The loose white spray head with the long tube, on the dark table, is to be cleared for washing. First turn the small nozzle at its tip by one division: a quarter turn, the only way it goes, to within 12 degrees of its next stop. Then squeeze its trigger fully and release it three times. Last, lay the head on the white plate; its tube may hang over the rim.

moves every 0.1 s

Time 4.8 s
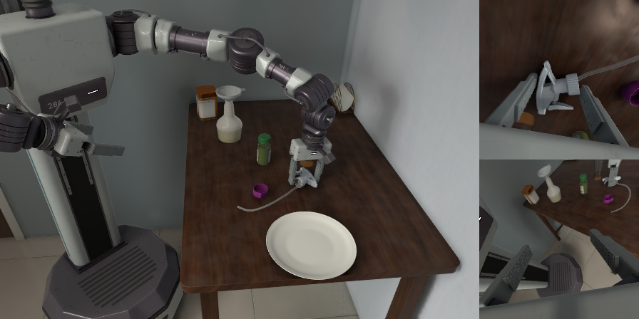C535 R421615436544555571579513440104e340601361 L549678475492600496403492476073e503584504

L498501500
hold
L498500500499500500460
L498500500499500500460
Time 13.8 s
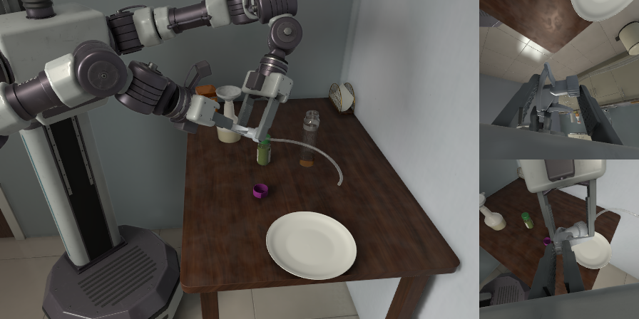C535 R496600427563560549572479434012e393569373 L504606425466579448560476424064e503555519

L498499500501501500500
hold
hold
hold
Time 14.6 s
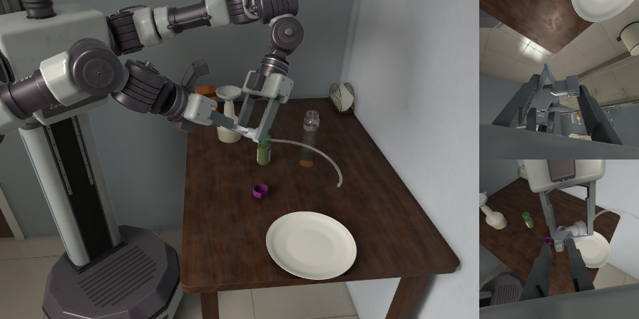C535 R495599426563560549572479434026e391568372 L504607425466579449560477423064e503555518

hold
hold
hold
hold
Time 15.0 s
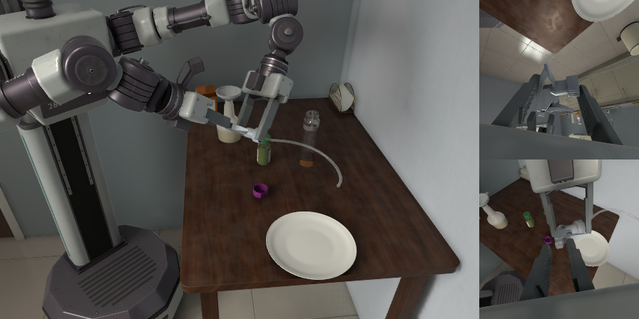C535 R493597425563560549572479434026e390567371 L504607425466579449560477423064e503555518

R498502497500501496540 L497502501501497504500
R497505494501502492540 L496504501504494508500
R498509490502504489540 L496506501506492512500
R500511490503504487540 L496507499507491513500
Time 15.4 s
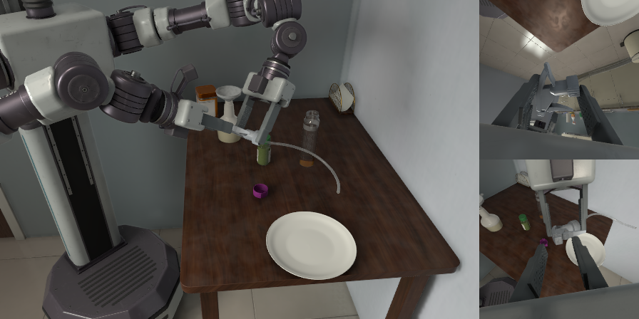C535 R493599422570553548567473431047e386573369 L504608425461578451567488427064e503556516

R503513491503505487540 L496508500507490515500
R505514494503505486537 L496508500508490515500e500504487
R506515496503506486500 L497508502508490515500e499501488
R506517497504506487500 L497507501508490515500
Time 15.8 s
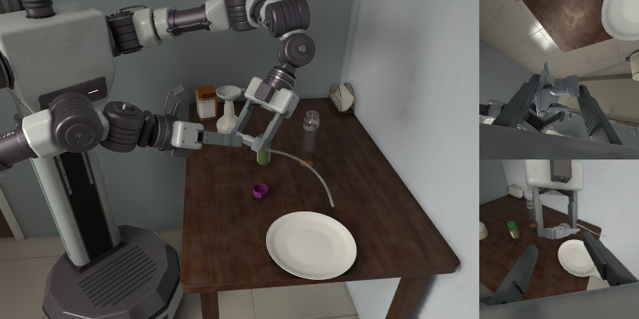C535 R495605420581538545557464426083e380586366 L503612425452574453577509437064e503558513

R506517497504506487500 L497508501507490515500
R507517499504507487500 L497508500507490515500
R508518501504508488500 L497509500507490515500
R510519504504508488500 L497508500508490515500e500506489
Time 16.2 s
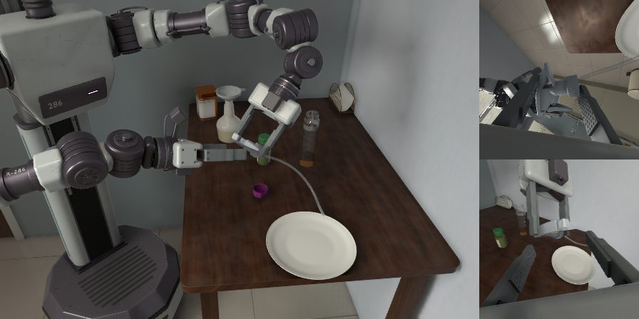C535 R498611419589524539546461420088e376602368 L503615425445569452580527447064e503561510

R514519507504508488500 L497508501508490515500
R518520510503508489500 L498507501507490514500
R521516510503507492500 L499505500505493510500
R522510510 L498503500503496506500
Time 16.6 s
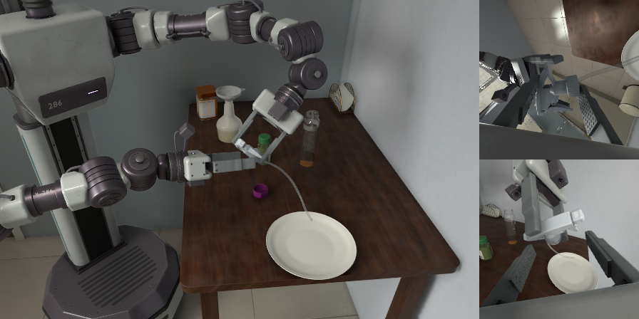C535 R506619423595509530531459414088e378617376 L503618425439562451579547461064e503564508

R518504508501502498500
R513501505
R506499503 L497499501500500500500
R502498501500500500460
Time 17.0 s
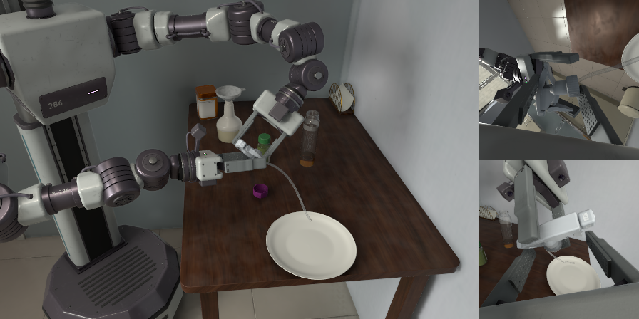C535 R511620425595508529530459414088e384619380 L503618425438562451579548462064e503565507

R500499501500500500460
R501500502500500500460 L498499500
R501500503500500500464
R500500504
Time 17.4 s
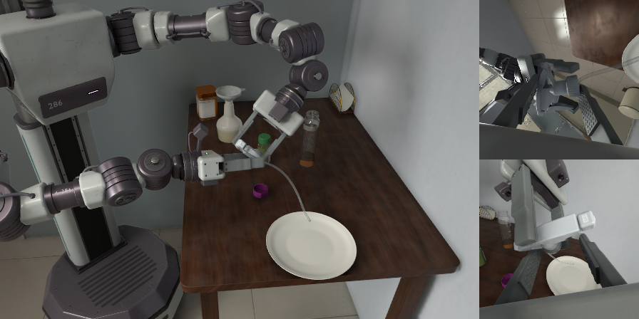C535 R512620425595509529530459414061e384619380 L502618425438562452578549462064e503565507

R499500504
hold
hold
R497499501500500499490
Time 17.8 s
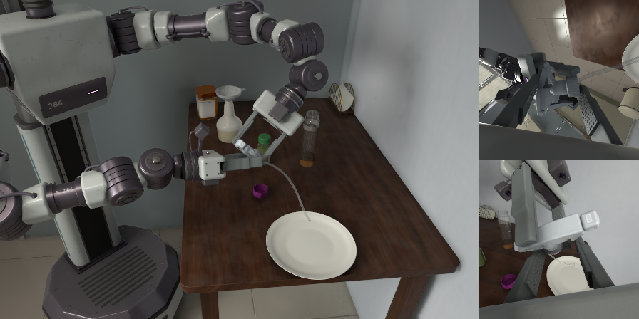C535 R512621425595509529530459414050e385619381 L502618425438562452578549462064e503565507

hold
hold
hold
hold
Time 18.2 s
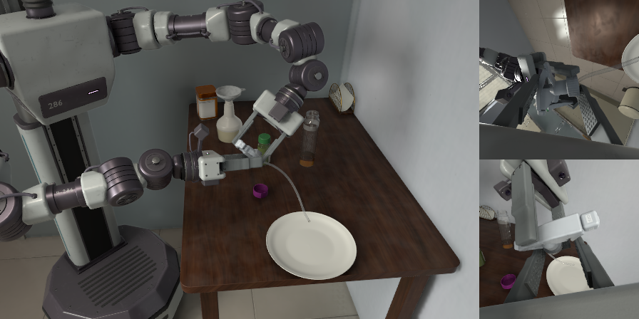C535 R512621425596508528529459413049e385619381 L502618425438562452579549462064e503565507

hold
R498498501
R498497500500499500539
hold
hold
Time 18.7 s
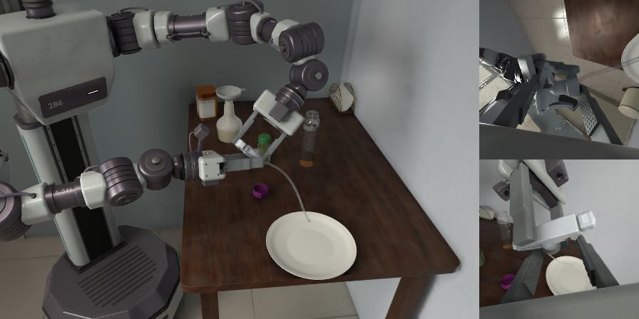C535 R512620425596509528529459413055e385619380 L503618425438562452579549462064e503565507

hold
hold
hold
hold
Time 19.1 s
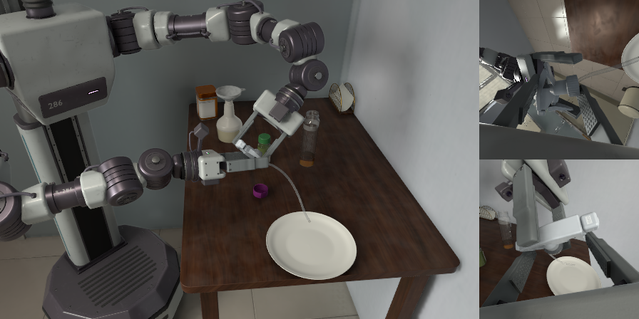C535 R512620425595508529530459414088e385619380 L503618425438562451579548462064e503565507

hold
R498499499
R496499498
R494498498500500500460
R496499500500500500460
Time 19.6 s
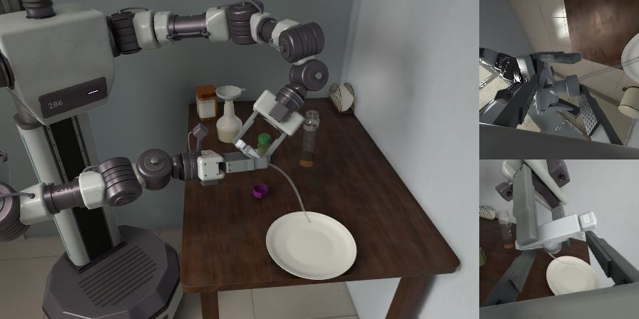C535 R511620425595509529530459414088e384619380 L503618425438562451579548462064e503565507

R499499502500500500460
R501500503500500500463
R501500504
hold
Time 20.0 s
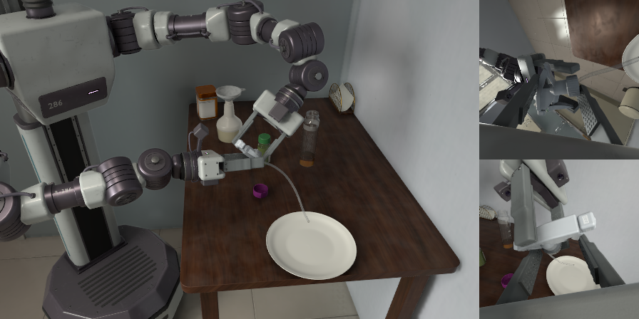C535 R512620425595509529530460413059e385619380 L502618425438562452578549461064e503565507

hold
R497499502
R497499502500500499490
R497499502500500499490
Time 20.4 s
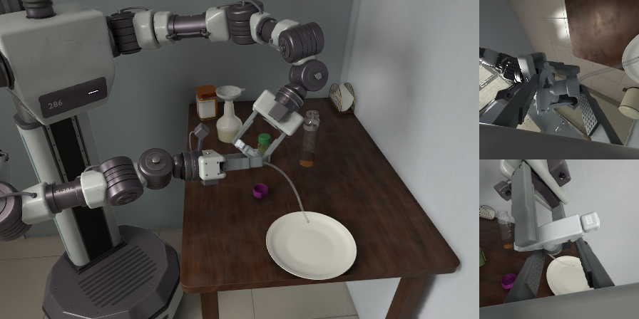C535 R512621425595509528530459414050e385619380 L502618425438562452578549462064e503565507

hold
R498498500
R498497499500499500538
hold
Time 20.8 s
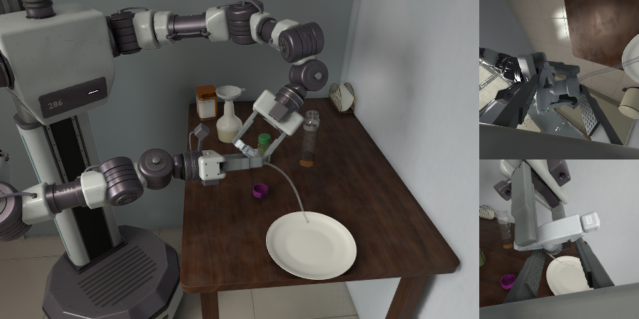C535 R512621425595509528529459414050e385619380 L502618425438562452579549462064e503564507

hold
hold
L497499499500500500500
hold
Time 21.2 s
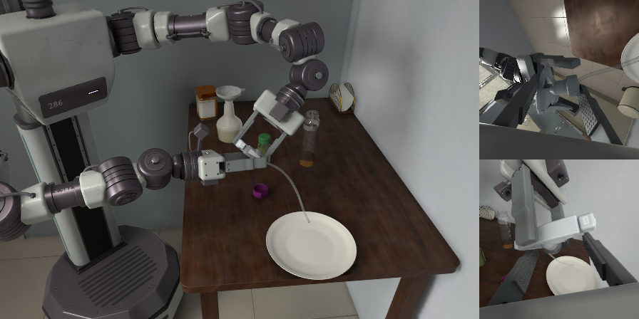C535 R512620425595509529530460414081e385619380 L503618425438562451579548462064e503565507

hold
hold
L497499501
R496499499
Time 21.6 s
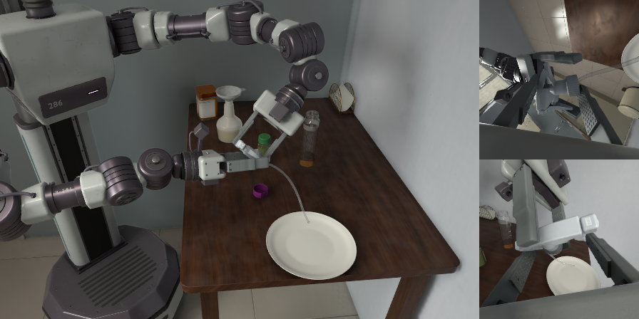C535 R512620425595509529530459414088e385619380 L503618425438562451579549462064e503565507

R494499499500500499460
R495499500500500499460
R499499501500500500460
R501499502500500500466
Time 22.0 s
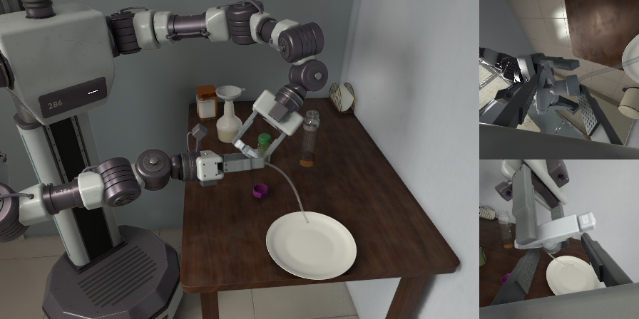C535 R512620425595509529530459414067e384619380 L502618425438562452579549462064e503565507

R501500504
hold
hold
hold
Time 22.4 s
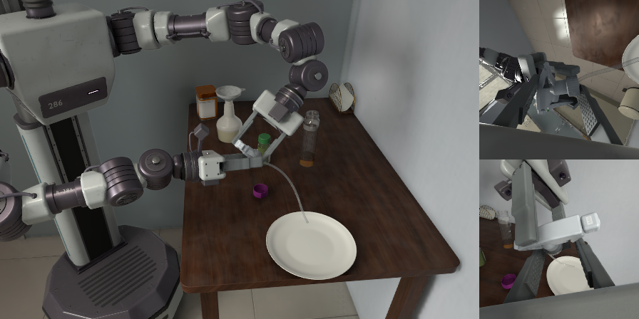C535 R512621425595508529530459414050e385619380 L502618425438562452578549462064e503565507

R497498501500500500490
R498499502500500500490
R498498502500500500490
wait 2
R498498500
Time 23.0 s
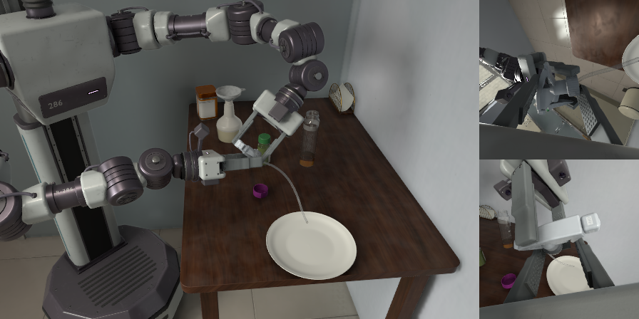C535 R512621425595509528530459414050e385619380 L502618425438562452578549462064e503565507

R498497499500499499538
hold
R498498501
hold
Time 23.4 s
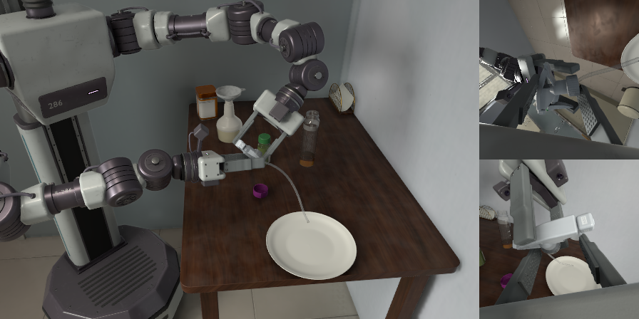C535 R512620425595508529530459414064e385619380 L503618425438562451579549462064e503565508

hold
R499499501500500500500
hold
hold
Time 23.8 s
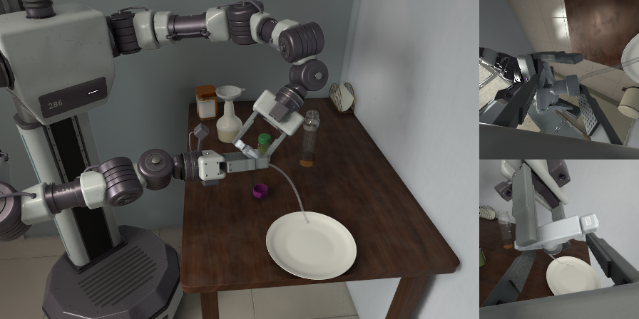C535 R512620425595508529530459414088e385619380 L503618425438562451579549462064e503565507

R496498500
R487498497
R475497492 L499500500500500499500
R462496486 L503504498502499496500
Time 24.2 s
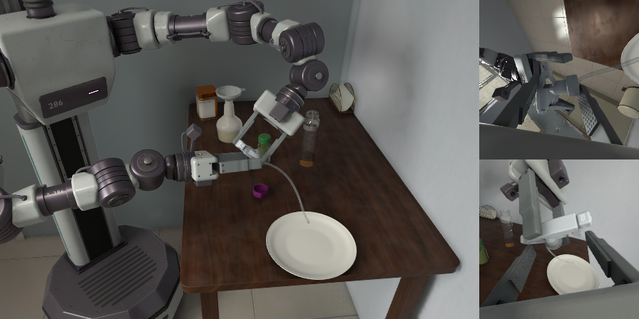C535 R508620424595508529530459414088e381619378 L503618425438562451579548462064e503565507

R456495483 L509508495504498491500
R462497483 L516514493506497486500
R475499487 L521519492507496482500
R487500490 L525523492508495481500
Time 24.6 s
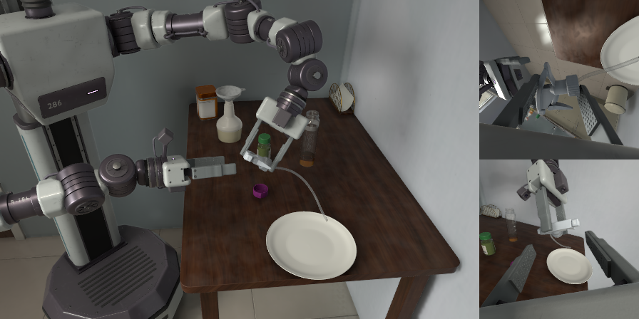C535 R495619418595508529530459414088e368619372 L508623422450574454587538468064e502562503

R493500493 L527524492508495480500
R495500493 L528525492508496480500
R496499494 L526525491508496480500
R497499495 L526526491508495480500
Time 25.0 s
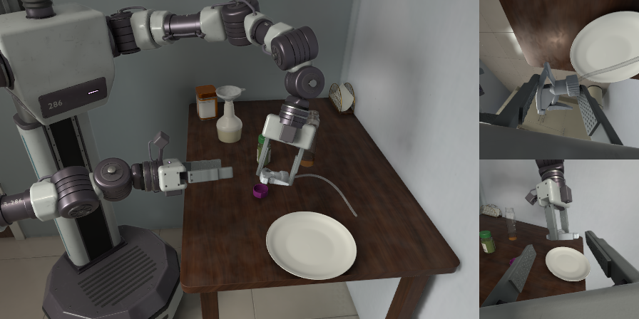C535 R493619415595508529530459414088e365618371 L519633419473588460595518476064e500562497

R499499496 L526528492508495480500
R499500497 L527531492508495480500
R499500497 L527534493509496480500
R499500498 L527539493509496480500
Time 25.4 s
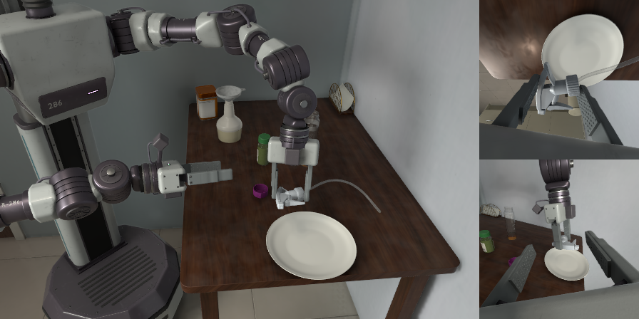C535 R493620414595508529530459414088e365618371 L531646415501596471598493483064e498564489

L526544492508496480500
R500499499 L523549494507496483500
L519550495505496485500
L513545497504498490500
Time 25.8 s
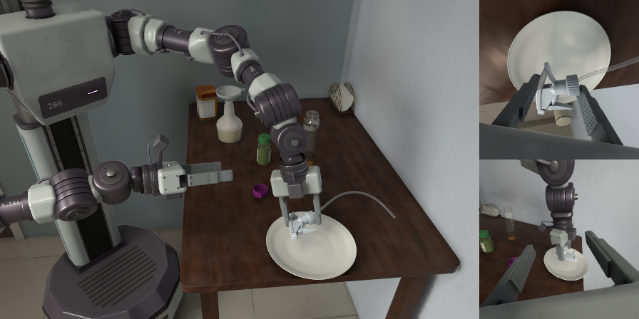C535 R493620413595508529530459414088e365618371 L540664413523595480596474486064e493574478

L506536499502499494500
L501525501501499497500
L499518502
L499509502
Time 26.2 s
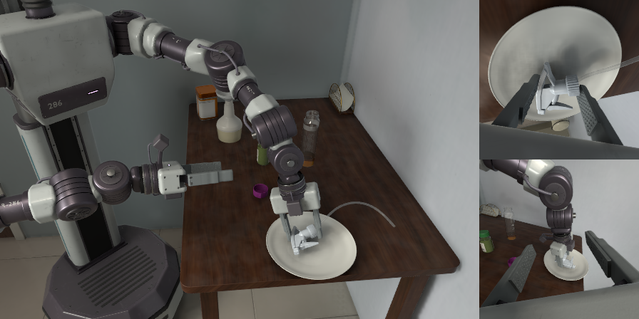C535 R493619413595508529530459414088e365618371 L541674412527595482595471487064e491583474

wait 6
L499498502
hold
hold
hold
hold
hold
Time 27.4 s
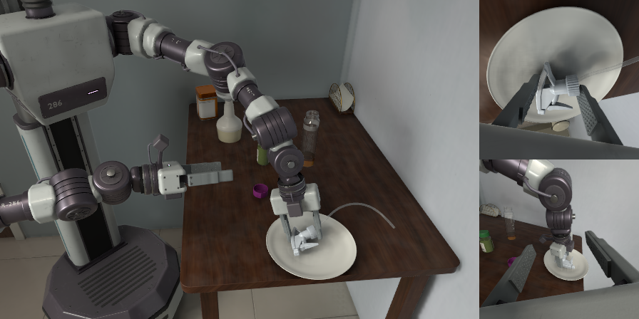C535 R493620413595508529530459414088e365618371 L541674413527595482595471487064e490583474

L498499501e496509496
Le495515497
hold
Le495515497
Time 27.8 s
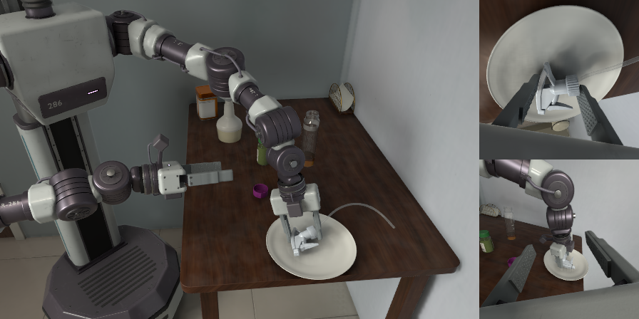C535 R493620413595508529530459414088e365618371 L541674412527595482595471487064e490586474

hold
R499499501 L498499502500500500500e495515497
Le495513497
hold
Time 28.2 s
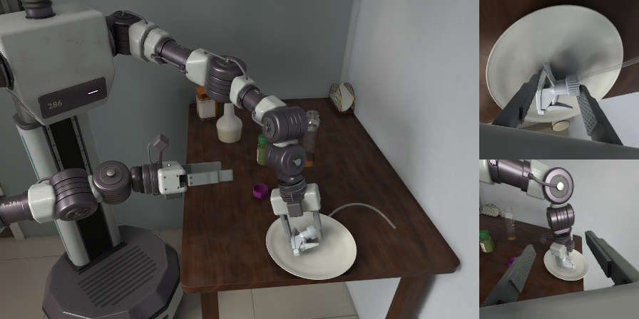C535 R493619413595508529530459414088e365618371 L542674412527595482595471487064e490591474

Le496510498
Le497512500
hold
Le498513502
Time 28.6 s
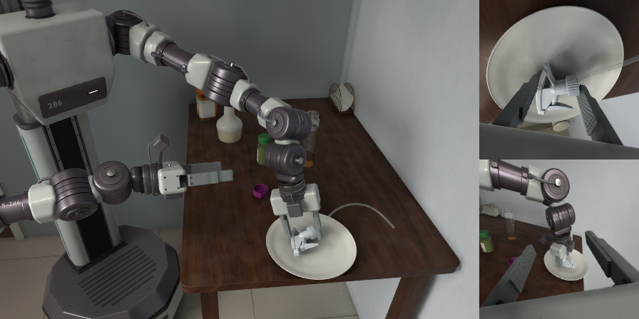C535 R493620413595508529530459414088e365618371 L542674412527595482595471487064e490595475

Le498512502
Le497515502
Le497514503
Le496516503
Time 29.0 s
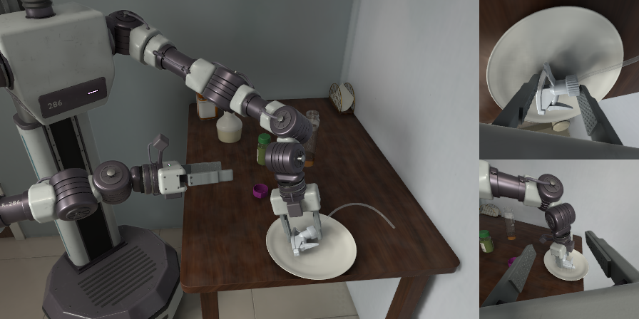C535 R493619413595508529530459414088e365618371 L541674413527595482595471487064e489600477

Le496516503
Le495518503
Le493520502
Le492520501
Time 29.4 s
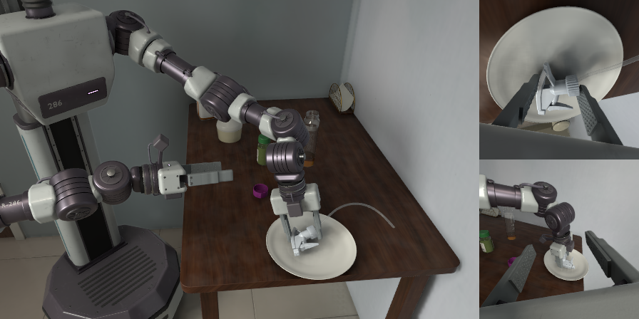C535 R493620413595508529530459414088e365618371 L541674413526595482595471487064e488608479

Le491519501
R499499501 Le489520499
Le488520499
Le487519497
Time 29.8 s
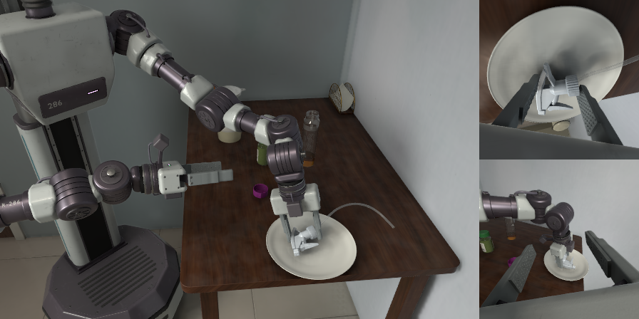C535 R493620413595508529530459414088e365618371 L541674413526595482595471487064e484616480

L499500501502500501500
L498501501504500504500
L499501501506500506500
L498501502507500507500
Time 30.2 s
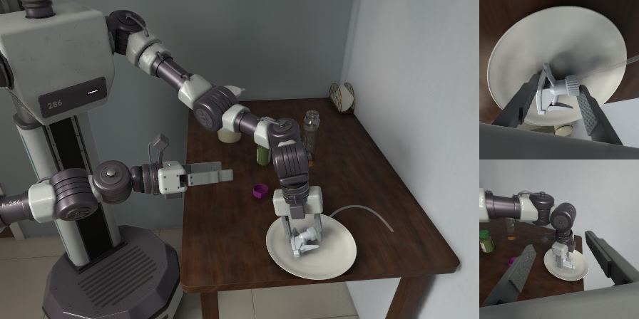C535 R493620413595508529530459414088e365618371 L541675413521597487596477485064e483614476

L498501502506500506500
L497500502505500504500
hold
hold
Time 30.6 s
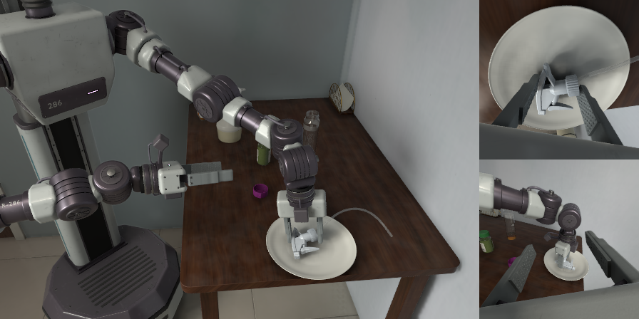C535 R493620413595508529530459414088e365618371 L541676413516598493597483484064e484603471

hold
hold
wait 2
L497498503
hold
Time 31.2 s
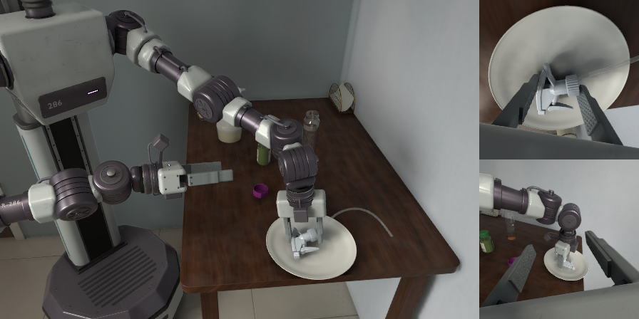C535 R493620413595508529530459414088e365618371 L541676413516598493597483484064e484603471

hold
hold
L497499502500500500510
hold
hold
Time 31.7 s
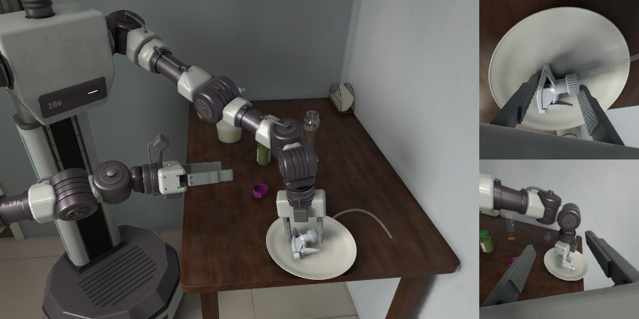C535 R493620413595508529530459414088e365618371 L541676413516598493597483484069e484604471

L497498502
L497495502
L497486502
L497473502
